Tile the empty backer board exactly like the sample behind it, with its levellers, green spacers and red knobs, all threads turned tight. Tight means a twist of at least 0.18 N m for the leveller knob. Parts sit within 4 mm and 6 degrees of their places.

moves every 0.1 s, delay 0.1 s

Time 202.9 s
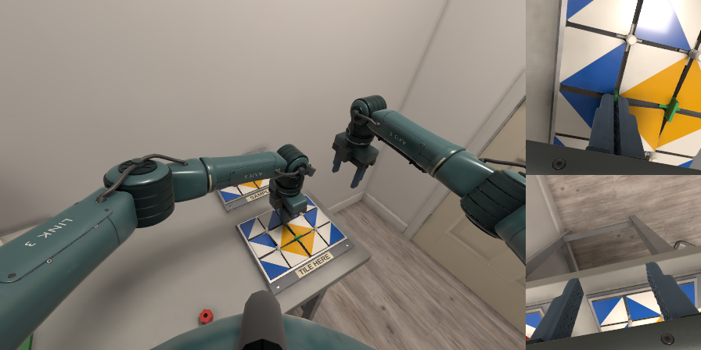C542 R563617371500600500549500413066e589563301 L516634348500600500550500413002e456562306 E500542

hold
R500500500 L501501500
L502501500
L502502500501499500500
L501503500
L500502500500500500500
L501501501
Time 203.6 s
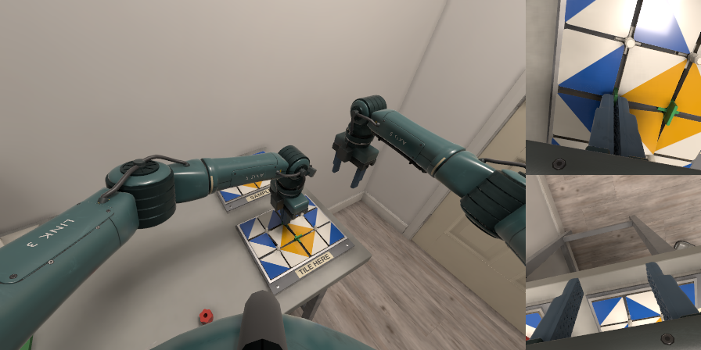C542 R563617371500600500549500413066e589563301 L517635348500600500550501414002e457563306 E500542

L501501501
L500502500
L500504499
L500505499
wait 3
L500502500
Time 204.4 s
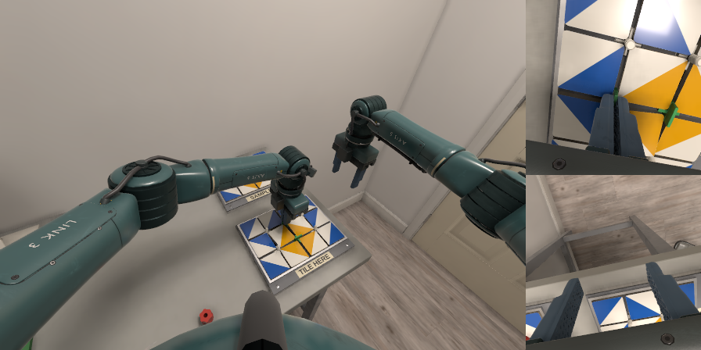C542 R563617371500600500549500413066e589563301 L517635348500600500550501413002e458563306 E500542

L500498500
L500496500
L499495500
L499497500
L500498500
hold
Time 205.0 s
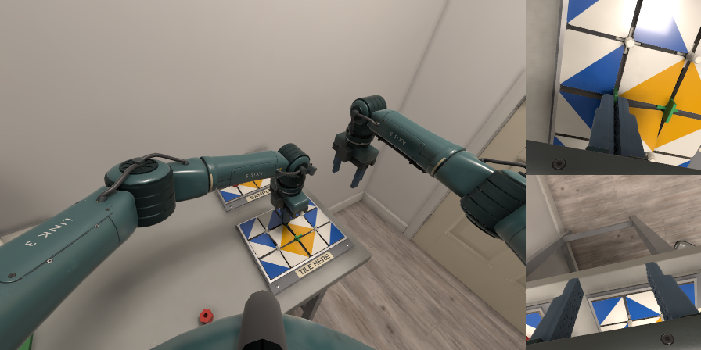C542 R563617371500600500549500413066e589563301 L517634348500600500550500413002e457562307 E500542

hold
hold
L500501500
hold
L499502500
L499503500
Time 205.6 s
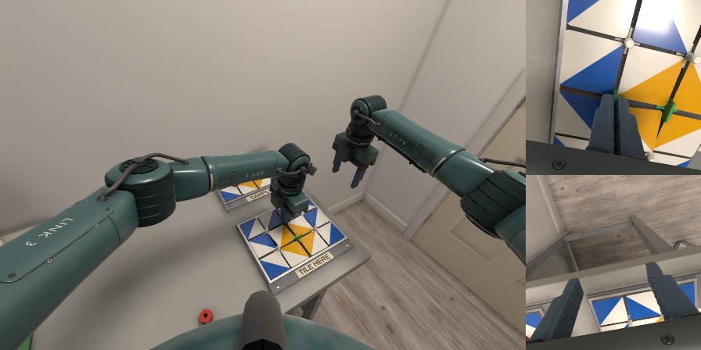C542 R563617371500600500549500413066e589563301 L517634348500600500550500413002e457562306 E500542

hold
L500501499
hold
L501500499
L502500500
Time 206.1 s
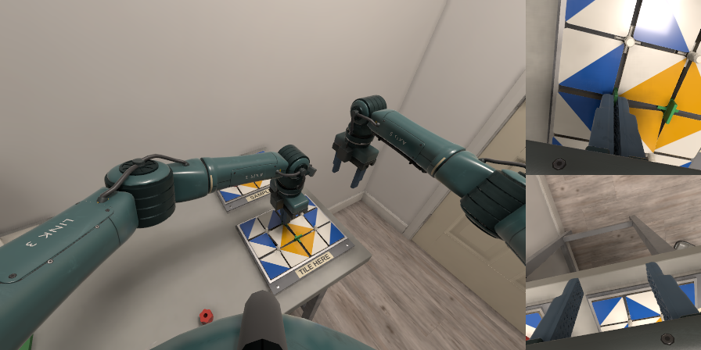C542 R563617371500600500549500413066e589563301 L517635348500600500550500413002e457562306 E500542

L501500501
L499500502
hold
L499502500
L500504499
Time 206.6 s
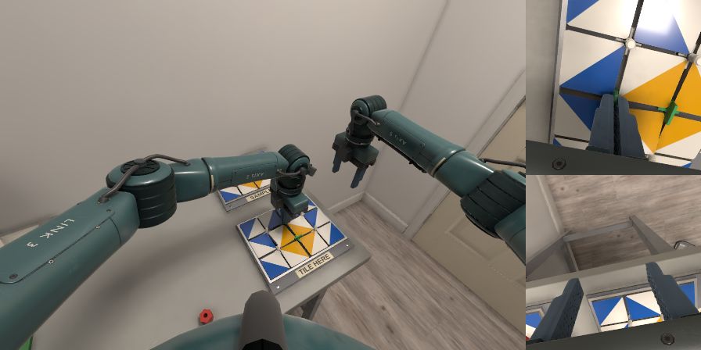C542 R563617371500600500549500413066e589563301 L517635348500600500550500413002e457562306 E500542

L500505499
L500505500
hold
hold
L500502500
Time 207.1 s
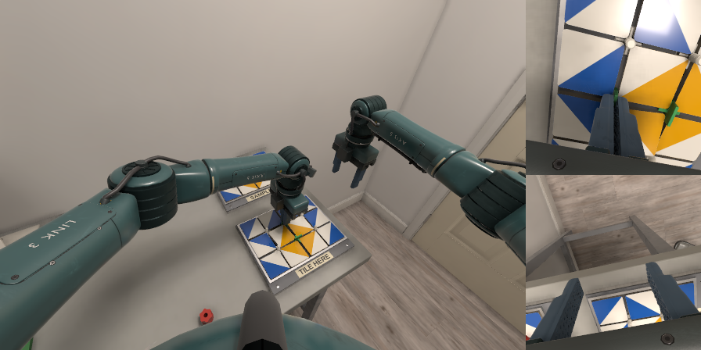C542 R563617371500600500549500413066e589563302 L517635348500600500550500413002e458563306 E500542

L500498500
L500496500
L500495500
hold
L500499500
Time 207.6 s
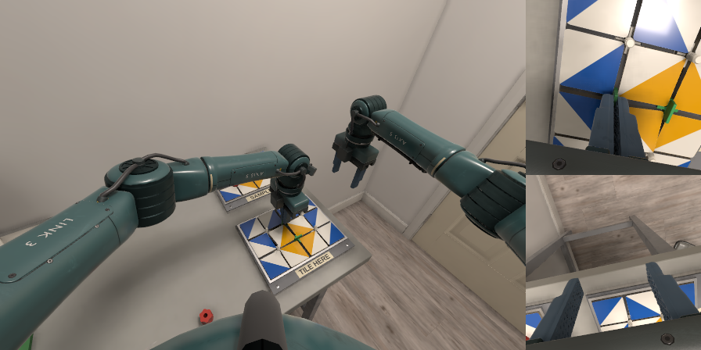C542 R563617371500600500549500413066e589563301 L517634348500600500550500413002e457562306 E500542

L500499500
hold
hold
hold
L500501500499501500500
L501501500
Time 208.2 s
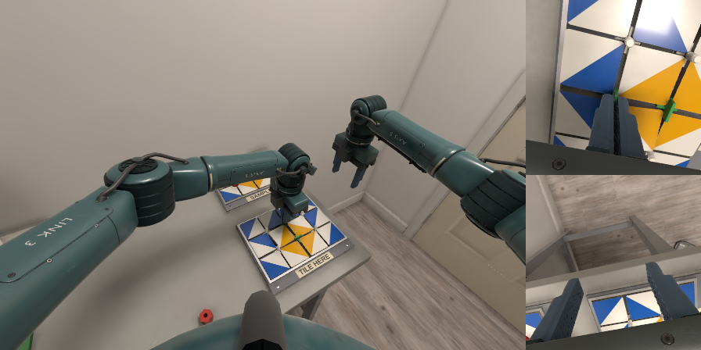C542 R563617371500600500549500413066e589563301 L517634348500600500550500413002e457562307 E500542

L501502501
L499503501
hold
L499500499
L501500498
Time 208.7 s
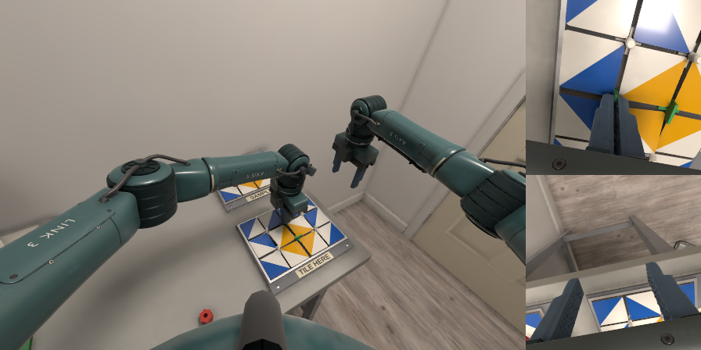C542 R563617371500600500549500413066e589563301 L517635348500600499549499413002e458562306 E500542

hold
L502500501
L501500502
L500500501
L499500501
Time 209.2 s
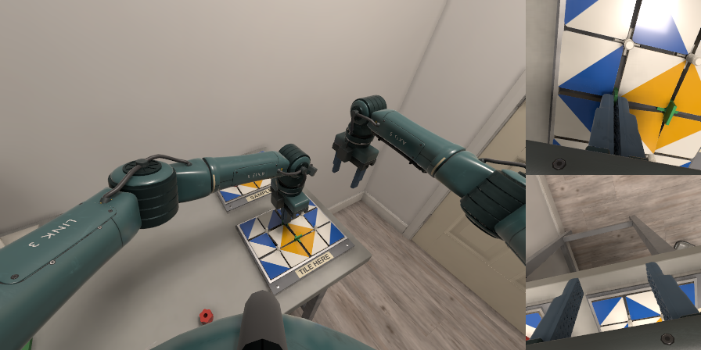C542 R563617371500600500549500413066e589563301 L517635348500600499549500413002e458562306 E500542

L499502500
L500504499
L500505499
L500505500
hold
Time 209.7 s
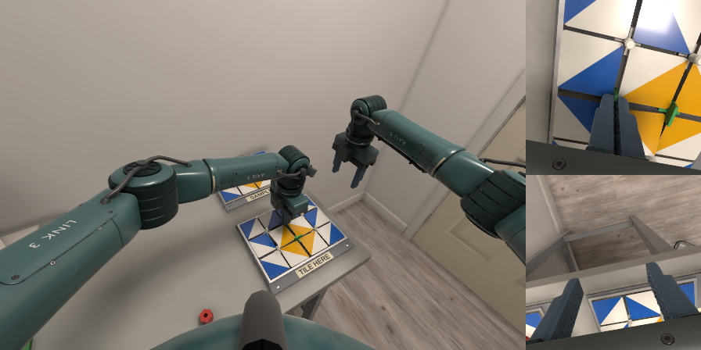C542 R563617371500600500549500413066e589563301 L517635348500600500549500413002e458563306 E500542

hold
L500502500
L500498500
L500496500
L500495500
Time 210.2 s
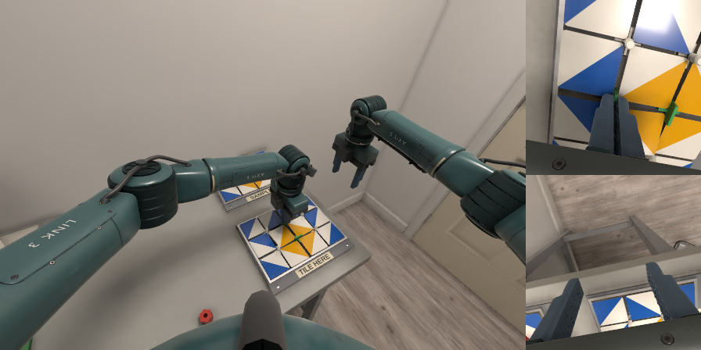C542 R563617371500600500549500413066e589563301 L517635348500600499549500413002e458563306 E500542

hold
L500498500
hold
hold
hold
L499502500
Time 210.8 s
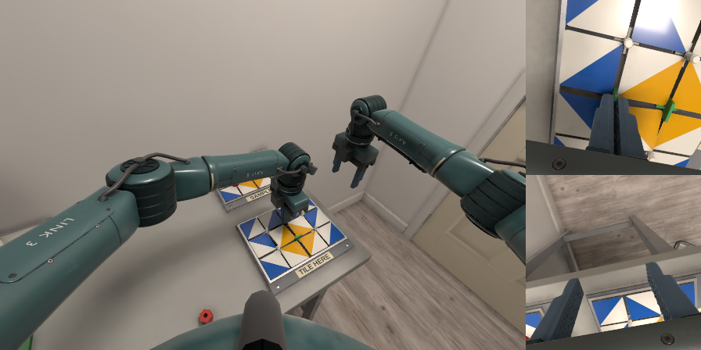C542 R563617371500600500549500413066e589563301 L517633348500600499549500413002e457562306 E500542

L499503500501500499500
L499504500
L500503500
L501503500
hold
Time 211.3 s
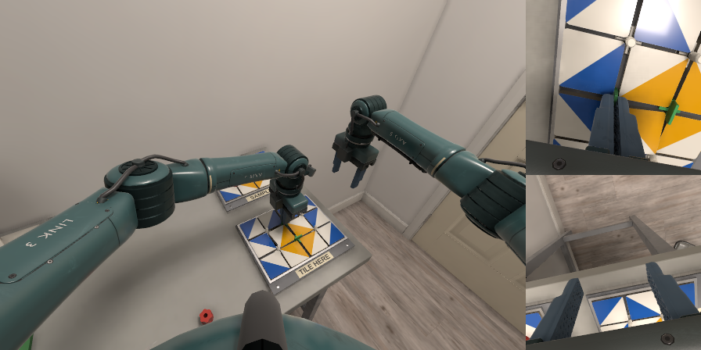C542 R563617371500600500549500413066e589563301 L517635348501600500549500413002e456562306 E500542

L500501500
hold
hold
L500501500500500500528
hold
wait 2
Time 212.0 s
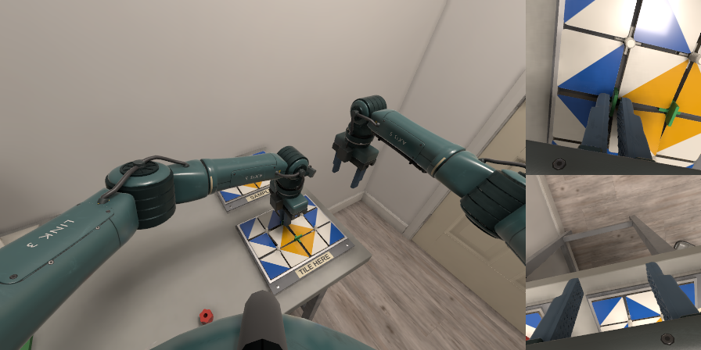C542 R563617371500600500549500413066e589563301 L517636348501600500549500413015e457563306 E500542

hold
hold
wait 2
L498492495500499500500
L496477488500497500500
L495475481500495500500
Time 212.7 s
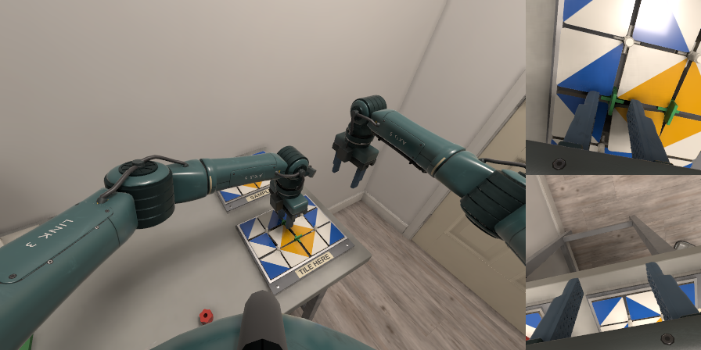C542 R563617371500600500549500413066e589563301 L516634347501600500550500413030e455562307 E500542

L494487477500494500500
L494497479499495500500
L496500487499497501500
L498500494
hold
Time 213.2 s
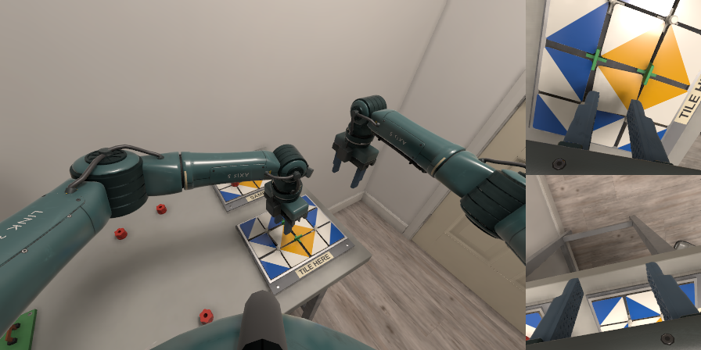C542 R563617371500600500549500413066e589563301 L514628337500600500557500418030e446559308 E500542

hold
hold
L501505500
L501511500
L501514500
L501514500500499499500
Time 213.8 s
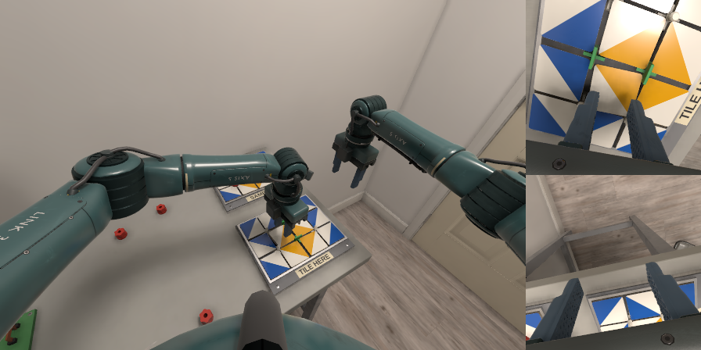C542 R563617371500600500549500413066e589563301 L514630337500600500557500418030e446560308 E500542

L500512500
L499509500500500500500
L500506500
hold
L500501500
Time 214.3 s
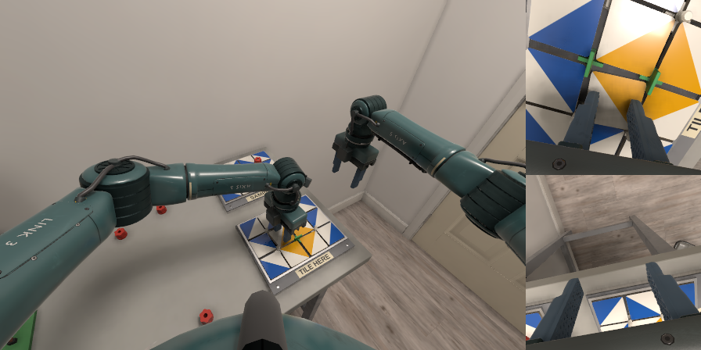C542 R563617371500600500549500413066e589563301 L514636336501600500558499418030e447563307 E500542

hold
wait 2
L500501500
L500502500
L500502500
hold
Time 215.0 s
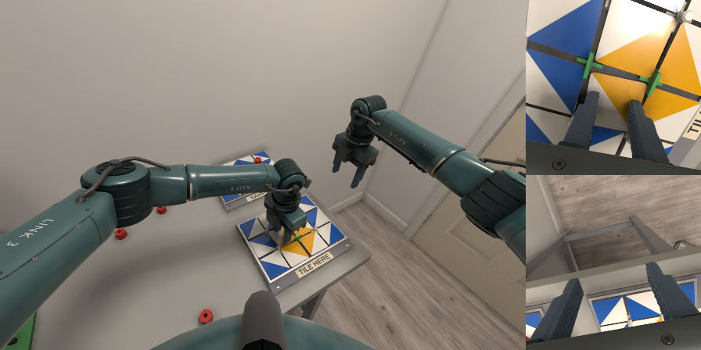C542 R563617371500600500549500413066e589563301 L514636337501600500558500418031e447563307 E500542

L500502501500502500500
L500502501500503500500
L500502501500503500500
L500502501500503500500
L500502502500503500500
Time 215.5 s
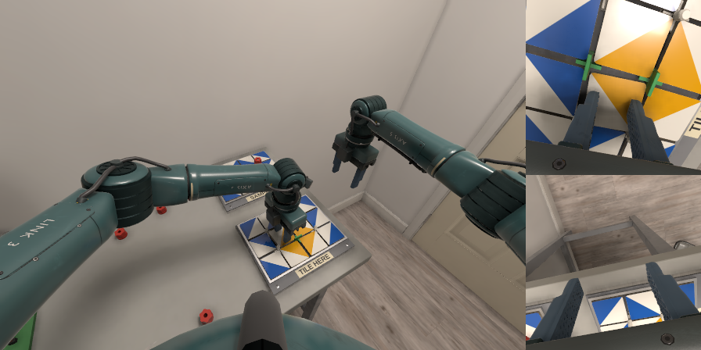C542 R563617371500600500549500413066e589563301 L514636337501600500554499416031e448563307 E500542

L500501502501503500500
L500501502501503500500
L500501502500503500500
L500501501
hold
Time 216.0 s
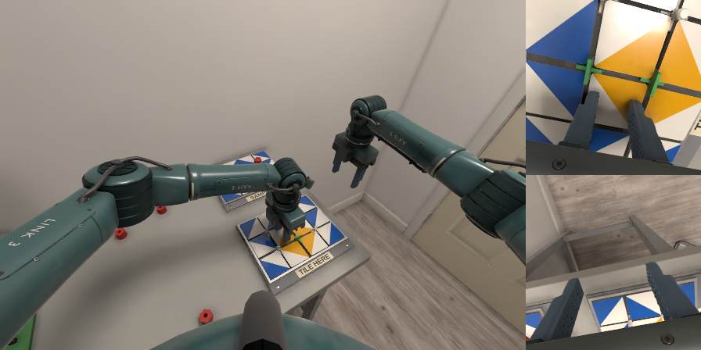C542 R563617371500600500549500413066e589563301 L514636338501600500550499413030e448563307 E500542

L500501499
hold
L500501500
hold
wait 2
R500500500501500500476 L500480500500500501512
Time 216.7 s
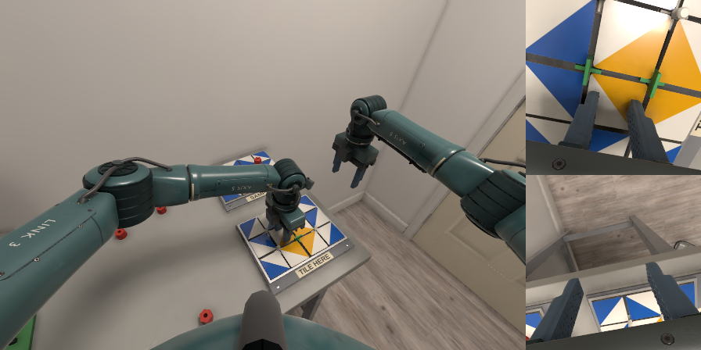C542 R563617371500600500549500413066e589563301 L514637337501600500550499413030e448564307 E500542

R497500498501499500500 L498460501500499501500
R485500486500495500500 L486454505501497501500
R470500474500492499500 L472461508500494500500
R460501466500490499500 L458477513499490500500
R456501463499488500500 L448492516499487500500
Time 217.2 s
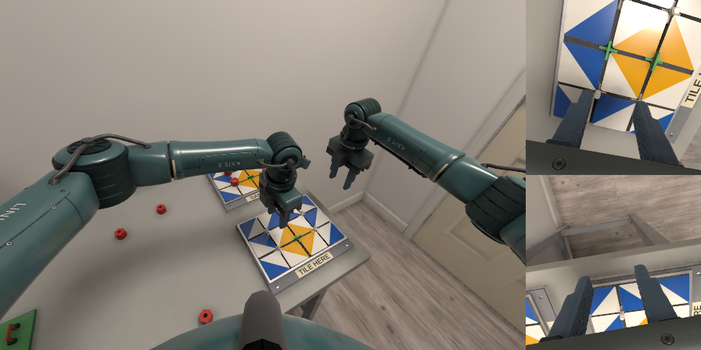C542 R556617366500600501555501416042e591565299 L508619339500600501554501416042e440554309 E500542

R455501462499488500500 L444500517500487500500
R454500461499488500500 L443501517500487500500
R455501461499487500500 L443501517500487501500
R455501461500487500500 L443500517500486501500
R455501463500488501500 L445500516500487500500
